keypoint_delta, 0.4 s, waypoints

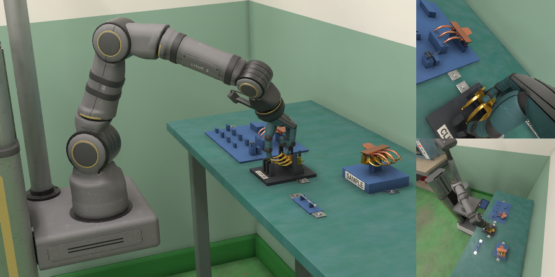R 130 548 1483, -15 99 4, 82 10 56, 24, tips 12 14 105, 13 65 105, 6 37 62. Base. Camera 1399, -2 32 95, 100 5 0

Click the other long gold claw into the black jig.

R502485502503500499493499498t500501499i499497500m500500500 B500500500
